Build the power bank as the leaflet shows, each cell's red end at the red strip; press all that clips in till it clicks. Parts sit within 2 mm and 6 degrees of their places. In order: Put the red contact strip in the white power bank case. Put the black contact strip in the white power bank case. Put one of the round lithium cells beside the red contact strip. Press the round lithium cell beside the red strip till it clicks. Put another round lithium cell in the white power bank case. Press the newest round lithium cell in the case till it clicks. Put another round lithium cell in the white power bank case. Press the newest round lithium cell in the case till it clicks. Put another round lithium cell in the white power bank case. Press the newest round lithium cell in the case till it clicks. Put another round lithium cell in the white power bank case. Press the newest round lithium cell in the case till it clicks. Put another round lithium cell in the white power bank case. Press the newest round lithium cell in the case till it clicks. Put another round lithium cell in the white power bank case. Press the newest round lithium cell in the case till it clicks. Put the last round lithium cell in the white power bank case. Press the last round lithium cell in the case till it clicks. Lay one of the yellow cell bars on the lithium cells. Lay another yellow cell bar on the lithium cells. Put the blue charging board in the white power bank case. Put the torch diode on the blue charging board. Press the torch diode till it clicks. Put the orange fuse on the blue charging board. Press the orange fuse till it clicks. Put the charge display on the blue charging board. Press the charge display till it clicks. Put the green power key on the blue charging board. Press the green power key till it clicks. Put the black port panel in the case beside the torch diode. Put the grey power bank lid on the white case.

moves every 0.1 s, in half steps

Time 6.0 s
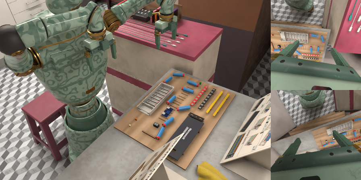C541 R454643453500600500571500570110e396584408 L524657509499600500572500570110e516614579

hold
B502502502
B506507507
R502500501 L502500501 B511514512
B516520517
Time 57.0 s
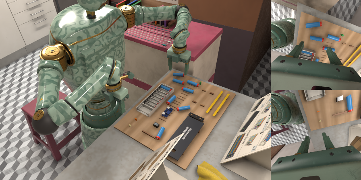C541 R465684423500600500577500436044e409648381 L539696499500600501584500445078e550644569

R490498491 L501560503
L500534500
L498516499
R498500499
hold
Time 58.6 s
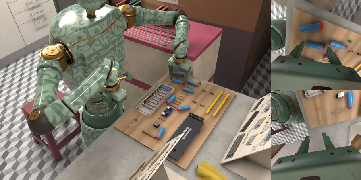C541 R463684421499600500577500436044e407648381 L540709499500600500585499447064e548653571

hold
hold
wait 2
L499482502
L497466501
L491456495
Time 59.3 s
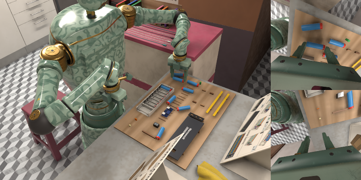C541 R463684421499600500577501436044e407648381 L540706499500600499585499447064e549651571

L480456485500504500500
L453472462502508501500
L428492441502510501500
L417498431499512502500
L418500436499514502500
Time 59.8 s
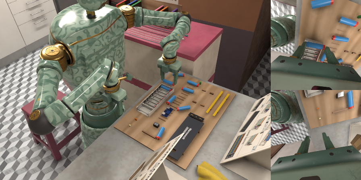C541 R463684421499600500577501436044e407648381 L526700487500600500581500441064e551648554

L439510453500510500500
L466516475
L486512491497502501500
hold
hold
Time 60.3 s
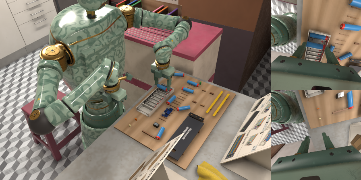C541 R463684422499600500577500436044e407648381 L517703481500600499577500437064e550650544

hold
L508504502
L513508504501498498500
L510514503
L504520501
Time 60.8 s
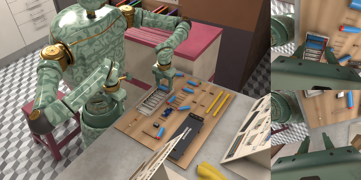C541 R463684421499600500577500436044e407648381 L519705481500600500578500437064e550651545

L500516500
L500510500
hold
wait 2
L497498501
L497498503
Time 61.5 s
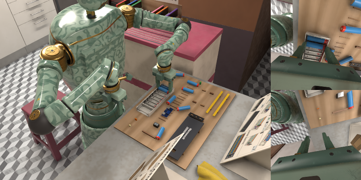C541 R463684421499600500577500436044e407648381 L519707481500600500578500437064e550653545

hold
hold
hold
L500500500500500500510
L500500500500500500505
hold
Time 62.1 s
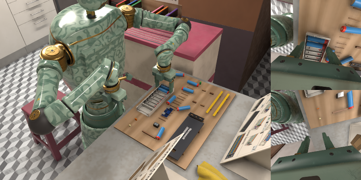C541 R463684421499600500577500436044e407648381 L519708481500600500578500437068e550653546

hold
hold
hold
L499498502500500500475
hold
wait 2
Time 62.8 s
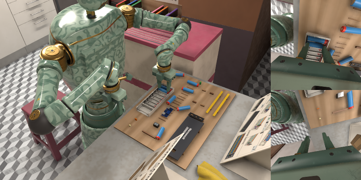C541 R463684421499600500577500436044e407648381 L519707481500600500578500437044e550653546

L498504499
L498510499
L500514500
L500518500
L500522500
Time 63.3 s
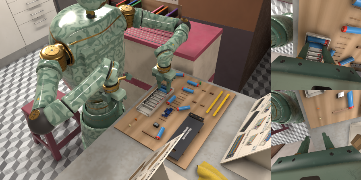C541 R463684422500600500577500436044e407648381 L519708481500600500578500437044e549654546

hold
L500516500
L500502500
L500490500
L499478502
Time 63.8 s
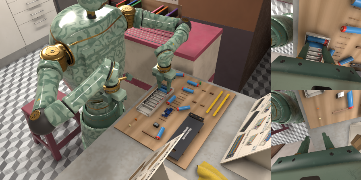C541 R463684421499600500577501436044e407648381 L519707481500600500578500437044e550653545

L499478502e502492501
L500490500500500500500
hold
hold
L497498501
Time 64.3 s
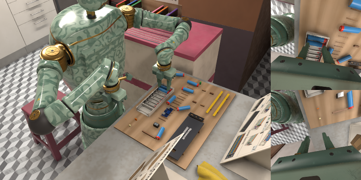C541 R463684421500600500577500436044e407648381 L519705481500600500578500437044e550652545

R504494499500504500534 L501486504
R516488497500512500500 L505464510
R538488491500532500500 L512440527
R568492484500560500500 L524422550
R590496480500578500500 L534416565
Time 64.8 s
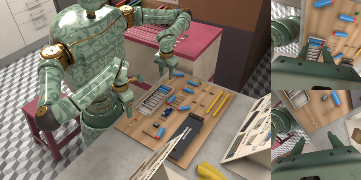C541 R475682418499600501551501414078e413644381 L523690489500600500578499437044e552643552

R602498478501586498500 L536420572
R607502475499590497500e573490521 L537426575
R607510475498590499500 L537426575
R598530477499584497500 L537430575
R586556479499574497500 L534434570
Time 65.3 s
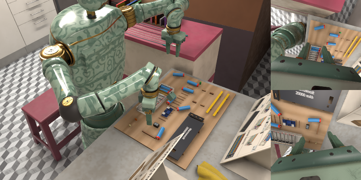C541 R500685412498600501479500402078e433642387 L533672507500600499578499437044e548630576

R562576484499554497500 L526446557
R532584491499526497500 L516466535
R511572497499508496500 L508482515
R502548501 L503494505
R498526499499500497500
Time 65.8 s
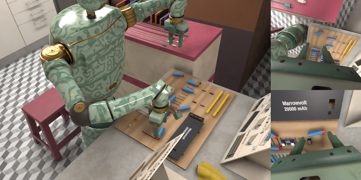C541 R509705410499600501455500411078e439653392 L537664516500600500578500437044e545627584

hold
hold
hold
R497510501
R497520501500502500500
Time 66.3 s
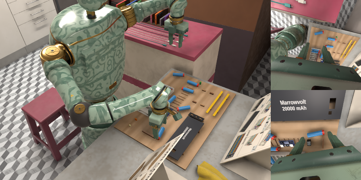C541 R509706410500600500454500411078e438654392 L537664516500600500578500437044e545627584

R499522502
R500520500
R500514500
hold
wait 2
R497498501500500500475
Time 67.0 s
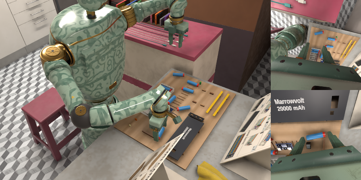C541 R509711410500600500454500411078e438657393 L537664516500600500578500437044e545627584

hold
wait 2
R500498500
hold
hold
R500484500
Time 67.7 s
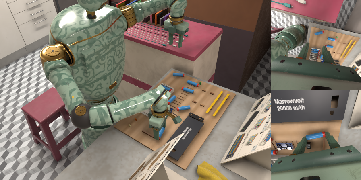C541 R508711410500600500454500411064e438657393 L537664516500600500578500437044e545627584

R499468502
R498454506500496500500
R499452516500490500500
R504468547500472500500
R508488580500452500500
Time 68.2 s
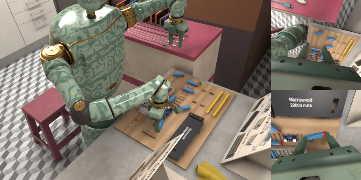C541 R509701413500600500460500409064e440651393 L537664516500600500578500437044e545627584

R511500602498440499500
R514500614500432500500
R513500617500428500500
R512500619500428500500
R515498618500430500500
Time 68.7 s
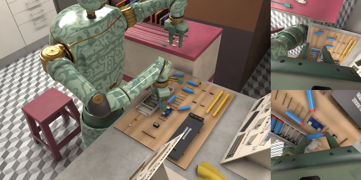C541 R513701446500600500528500404064e454654405 L537664516500600500578500437044e545627584

R515498618500432500500
R513500611500434500500
R512502600501440498500e540522573
R507506569501458498500
R503512537501478498500
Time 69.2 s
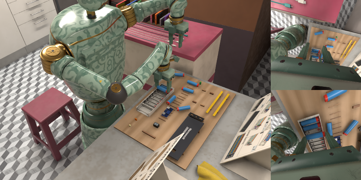C541 R517701474500600500575500434064e466658424 L537664516500600500578500437044e545627584

R502508513501490498500
R501502504500498500500
hold
hold
R491502495500502500500
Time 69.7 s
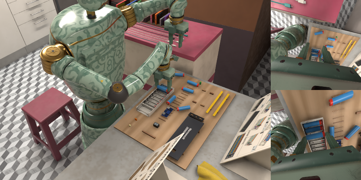C541 R517703476500600500578500438064e467660425 L537664516500600500578500437044e545627584

R483508493499504502500
R489518496
R496522501
R498518499
R498510499
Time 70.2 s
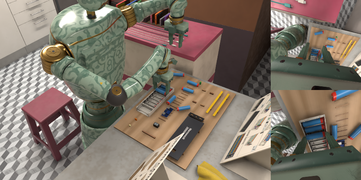C541 R515707475499600499577500436064e465663424 L537664516500600500578500437044e545627584

R500504500
hold
hold
hold
R498498499500500500510
R498500499500500500505
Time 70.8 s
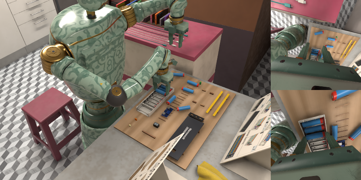C541 R515708475499600499577500436068e465663424 L537664516500600500578500437044e545627584

hold
hold
R499498502
hold
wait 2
R498500499500500500475
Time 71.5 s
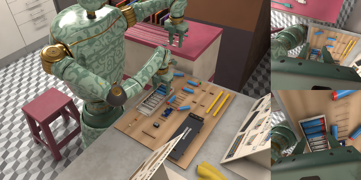C541 R515708475499600499577500436069e465663425 L537664516500600500578500437044e545627584

hold
R500498500
hold
R499502502
R501510503501498498500
R502516501
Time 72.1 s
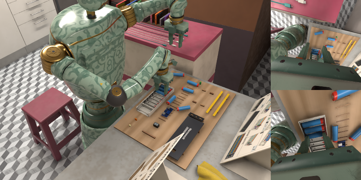C541 R515709475499600500577500437044e465664425 L537664516500600500578500437044e545627584

R500518500
R500522500
R500522500500500500500
R498514499
R498502499
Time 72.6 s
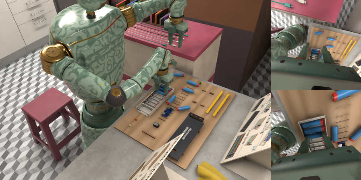C541 R516709476500600500578500437044e465664425 L537664516500600500578500437044e545627584

R498490499
R498478499
R497478501
R497488501
hold
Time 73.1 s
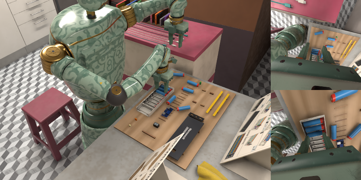C541 R515705476500600500578500437044e465661424 L537664516500600500578500437044e545627584

hold
R501492498500506500534
R504486495500518500500
R510490488500540500500
R514498483500560500500
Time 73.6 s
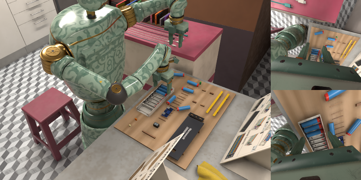C541 R517704474500600500566500425078e466659423 L537664516500600500578500437044e545627584

R517500478500572500500e500488494
R520498477502580501500
R520498477502580501500
R520498477500580500500
R519498479500582500500
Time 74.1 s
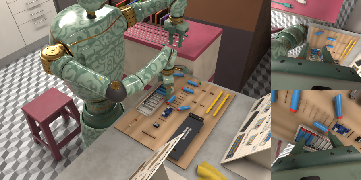C541 R522704468499600500498500400078e467654421 L537664516500600500578500437044e545627584

R520498477500582500500
R517500478500576500500
R516500482501566498500
R511504487498546499500
R504508493498524499500
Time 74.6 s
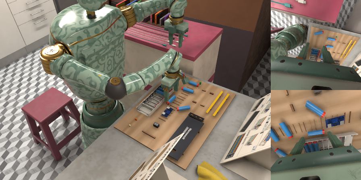C541 R527704463500600500439500421078e467649421 L537664516500600500578500437044e545627584

R503506499500510500500
hold
hold
R497498501
R497500501
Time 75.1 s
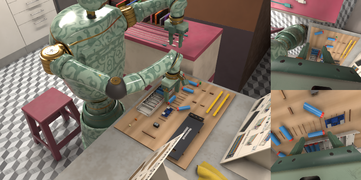C541 R527705462500600500434500425078e467649421 L537664516500600500578500437044e545627584

R496508501501500498500
R494518500
R496522501
R497520501
R499512502
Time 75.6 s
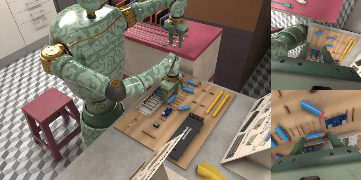C541 R526710462500600500434501425078e466653420 L537664516500600500578500437044e545627584

hold
hold
hold
R498498499500500500475
hold
hold
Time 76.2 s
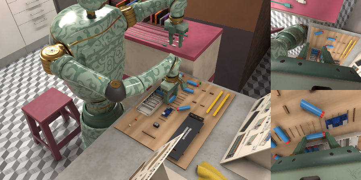C541 R526710462500600500434500425064e466653420 L537664516500600500578500437044e545627584

R500500500
hold
hold
R499484502
R497468501500498500500
R497456501500494500500
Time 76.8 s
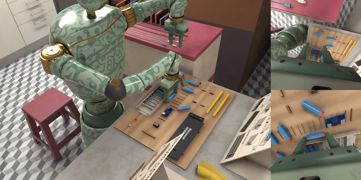C541 R526706462501600500435501424064e466651420 L537664516500600500578500437044e545627584

R495456503500488500500
R487470506500468500500
R480490510500444500500
R477498514498428499500
R474500515498420499500
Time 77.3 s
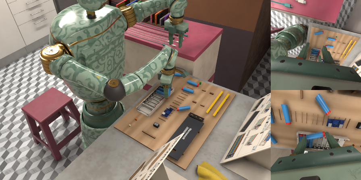C541 R522701465501600500477500403064e466650418 L537664516500600500578500437044e545627584

R474500517499418502500
R474500517499418502500
R474498517500416500500e493528502
R472500514500416500500e493530502
R474500515498422499500e493524502
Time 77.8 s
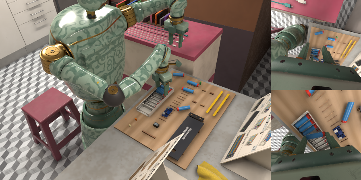C541 R515701469501600500554500416064e464657418 L537664516500600500578500437044e545627584

R477500514498430499500e495520503
R484506510500452500500
R492512504499476502500
R497508501500490500500
R497502501
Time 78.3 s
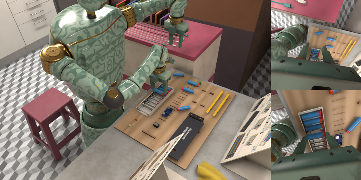C541 R512702471501600500578500437064e463661419 L537664516500600500578500437044e545627584

hold
hold
R500502500499500502500
R500508500
R500516500
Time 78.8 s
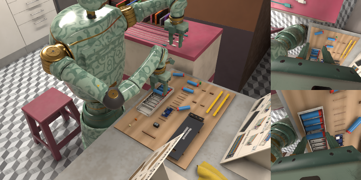C541 R512704471500600500578500437064e463662419 L537664516500600500578500437044e545627584

R498524499
R498518499
R499512502
hold
hold
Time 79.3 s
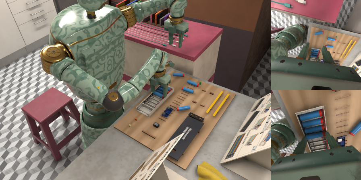C541 R512708471500600500578500437064e462665420 L537664516500600500578500437044e545627584

hold
R498498499500500500510
R498498499500500500505
hold
R500500500
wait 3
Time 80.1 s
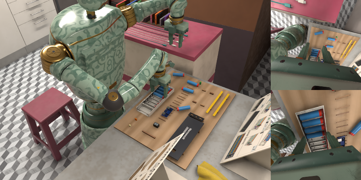C541 R512708471500600500578500437069e462665420 L537664516500600500578500437044e545627584

R498498499500500500475
hold
hold
hold
R499504502
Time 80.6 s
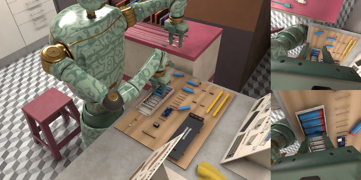C541 R512708471500600500578500437044e462665420 L537664516500600500578500437044e545627584

R501510503500502500500
R502514501
R500518500
R500522500
hold
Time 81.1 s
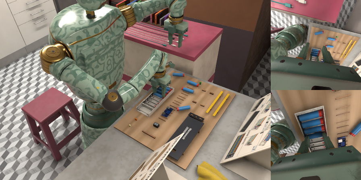C541 R512709471500600500577500437044e461666421 L536664516500600500578500437044e545627584

R498514499
R498502499
R498490499
R497478501
R497478501
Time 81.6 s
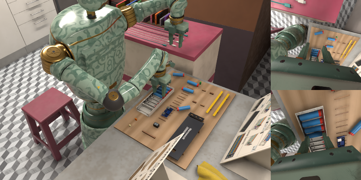C541 R512707471500600500577500437044e462664420 L537664516500600500578500437044e545627584

R498488499
R500496500
hold
hold
R490478491 L501490498500492500534
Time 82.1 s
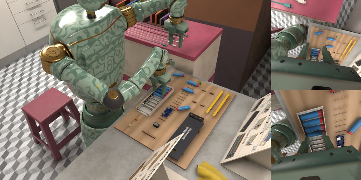C541 R512705471500600500577500437044e463663420 L537664516500600500579500438044e545627584

R478456478 L502484494500480500500
R453450456 L503488484500456500500
R431456434501500503500e451470423 L508496475500434500500
R421466420e432478417 L510498470500422500500
R416472414e421478418 L510500468500416500500
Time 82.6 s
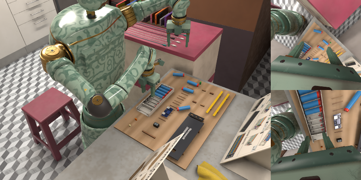C541 R496693455500600501577500437044e452655403 L539662510500600500599500489078e546622580

R414474416e413478424 L510500468500414500500
R415476416e406480432 L510498468500414500500
R416476414 L510498468498412499500
R415476416 L512498468498412499500e502480475
R418476421 L512498470500414500500e503484472
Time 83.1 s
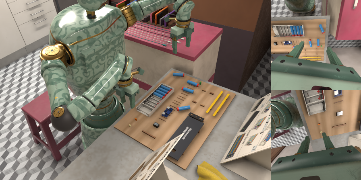C541 R474686431500600501577500437044e424650385 L542662500499600500574500567078e547616572

R425478426 L510498470500414500500
R447484448 L510500470498414499500
R469490471 L512498470499416497500
R487496488 L514500469500414500500
L512500468500412500500
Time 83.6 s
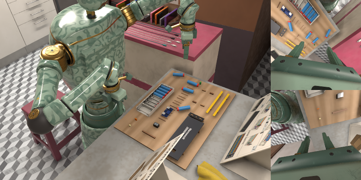C541 R463683421500600501577501437044e406647380 L546662491499600501500499600078e546609564

L510498468498414499500
L510500470498414499500
L510510470498414499500
L512526470499418497500
L509550473498432499500
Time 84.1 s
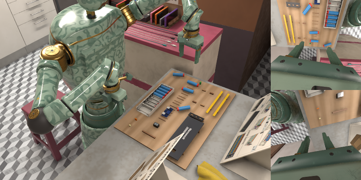C541 R463683421499600500577501437044e406647380 L549666483500600500428500569078e544602554

L507572479498448499500e494488467
L505584491498470499500e495492469
L503582499498490499500e507516479
L499584502
L499586502
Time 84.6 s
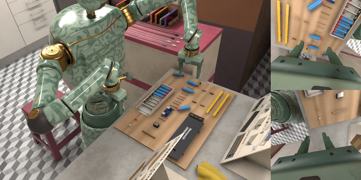C541 R464683421499600500577501437044e406646380 L550690481499600500415499553078e545605547

L498586499
L498578499
L497556501
L499532502
L499512502
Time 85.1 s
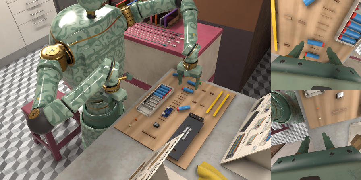C541 R464683421499600500577501437044e406646380 L550705481499600500416499554078e548614543

hold
hold
L498508499501500498500
L498518499
L498522499
